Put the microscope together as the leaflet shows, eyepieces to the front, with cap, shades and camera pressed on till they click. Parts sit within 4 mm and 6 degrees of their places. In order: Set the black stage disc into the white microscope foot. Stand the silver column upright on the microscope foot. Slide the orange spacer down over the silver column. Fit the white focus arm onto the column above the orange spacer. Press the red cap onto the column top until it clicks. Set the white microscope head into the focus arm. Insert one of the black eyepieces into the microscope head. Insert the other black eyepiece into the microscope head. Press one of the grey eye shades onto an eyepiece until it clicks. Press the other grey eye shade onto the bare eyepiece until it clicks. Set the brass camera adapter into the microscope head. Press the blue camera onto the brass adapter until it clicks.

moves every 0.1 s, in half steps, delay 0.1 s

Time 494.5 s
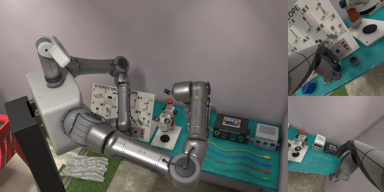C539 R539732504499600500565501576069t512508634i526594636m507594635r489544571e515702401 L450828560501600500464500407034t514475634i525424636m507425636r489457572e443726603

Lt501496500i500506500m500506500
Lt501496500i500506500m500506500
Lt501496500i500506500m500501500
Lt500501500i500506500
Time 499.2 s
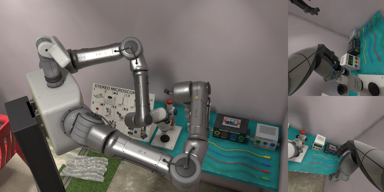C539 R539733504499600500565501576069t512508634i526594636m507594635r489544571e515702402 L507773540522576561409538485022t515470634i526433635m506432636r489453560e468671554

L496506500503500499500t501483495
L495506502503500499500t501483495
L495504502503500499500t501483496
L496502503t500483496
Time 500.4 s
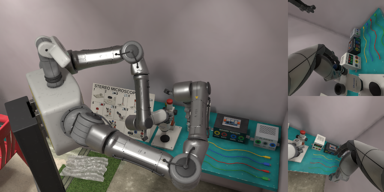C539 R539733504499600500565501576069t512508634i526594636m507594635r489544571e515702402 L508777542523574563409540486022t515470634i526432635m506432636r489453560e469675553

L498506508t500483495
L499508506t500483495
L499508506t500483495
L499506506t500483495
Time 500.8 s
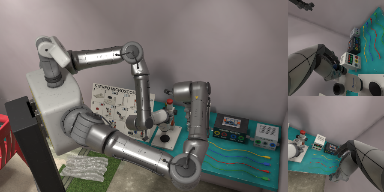C539 R539733504499600500565501576069t512508634i526594636m507594635r489544571e515702402 L509779544523574563409540486022t515470634i526432635m506432636r489453560e469677553

L497504505t500483495
Lt500483495
Lt500484496
Lt500484496m501510496
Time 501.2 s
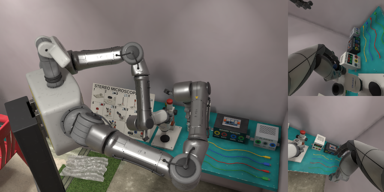C539 R539732504499600500565501576069t512508634i526594636m507594635r489544571e515701402 L509780544523574563409540486022t515470634i526432635m506432636r489453560e469677554

R498500499 Lt500488497i499506498m501507497
R506500483500504500500 Lt500496499i500502499m500502499
R517500464500508500500 L496500500t500500499i500499500m499500500
R528498440500512500500 Lt500501500m499499500
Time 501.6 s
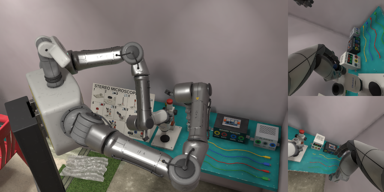C539 R541733501499600500567501574069t512508634i526594636m507594635r489544571e514701400 L509780545523574563409540486023t515471634i526432635m507431635r489453560e469677554

R537500424500514500500 Li500499500
R539500421500516500500 Lt500501500i500499500m500499500
R539500425500516500500 L494496499t500502500i500497500m500497500
R529498443500512500500 L491484491t499506500i500493500m500491500r500501503
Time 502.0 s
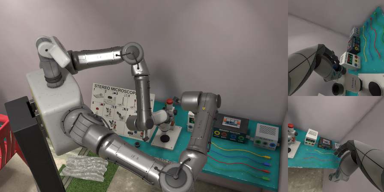C539 R549733485499600500575501567069t512508634i526594636m507594635r489544571e507697388 L509780544523574563409540486027t515473634i526430635m506429636r489453560e469677554

R517498462500508500500 L488470485497500501500t499506500i500491500m500491500r500501506
R507498481 L482454495489496503500t499504500r500501506
L481440515482494504500r500501506
R495500504498500499500 L478432534477492506500r500502505e476436582
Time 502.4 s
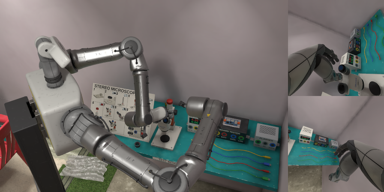C539 R554733477499600501578500563069t512508634i526594636m507594635r489544571e502693382 L506772542521578560409537483041t514478634i526421635m506420636r489455566e468671555

L477424544471490508500r500502504e462428600
L478420547469490509500
L476420546467490508500
L477418544467490508500
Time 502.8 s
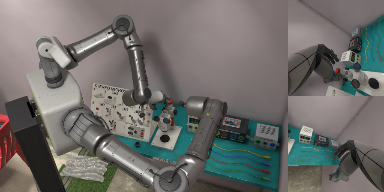C539 R554733478499600500578501563069t512508634i526594636m507594635r489544571e502694382 L502756551513590542409528470042t514479634i526421635m506420636r489457571e459654575

L476420546469490509500
L478422547469490509500
L478422547469490509500
L478426547469490509500
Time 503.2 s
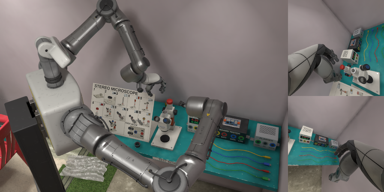C539 R554733478499600500578501563069t512508634i526594636m507594635r489544571e502694382 L497739559505598521410514458042t514479634i526421635m506420636r489457571e441640598

L478432543471490508500
L483448532478492507500
L489464521486496506500
L494482511492498503500
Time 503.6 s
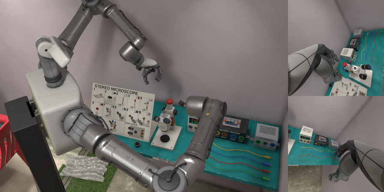C539 R553733478499600500578501563069t512508634i526594636m507594635r489544571e502694382 L493726566500600502412501452042t514479634i526421635m506420636r489457571e421635613

hold
hold
hold
hold
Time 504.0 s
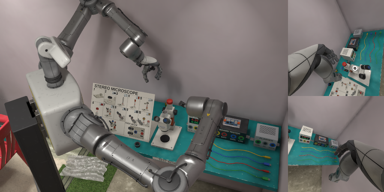C539 R554733478499600500578501563069t512508634i526594636m507594635r489544571e502694382 L493725567499600500413499451042t514479634i526421635m506420636r489457571e418635615

hold
R494498503 L495500502
R493498505 L495500502
R493498505
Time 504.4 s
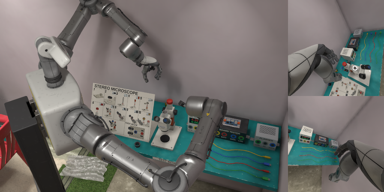C539 R553733478499600500578501563069t512508634i526594636m507594635r489544571e502694382 L493725567499600500413499451042t514479634i526421635m506420636r489457571e418635615

hold
hold
hold
R497504501 L495506502
R497516501e505532507 L495518502e519520490
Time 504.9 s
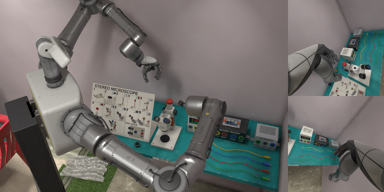C539 R553733479499600500578501563069t512508634i526594636m507594635r489544571e503694382 L493725567499600500413499451042t514479634i526421635m506420636r489457571e418635615

R495530502e505546507 L496530500e519534490
R495540502e503552506 L497542501e520546492
R497550501e504554505 L497550501e524552492
R497550501e504556505 L495550502e522552493
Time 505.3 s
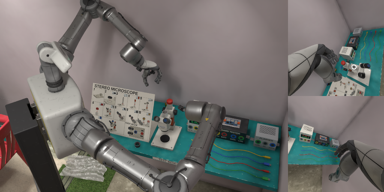C539 R553740479499600500578501563069t512508634i526594636m507594635r489544571e503700382 L493732567499600500413499451042t514479634i526421635m506420636r489457571e418641615

R496542500e504552505 L495544502e520550492
R495538502e503550506 L495540502e517548493
R495538502e505550507 L496540500e518548491
R496540500e503554506 L497542501e520550492
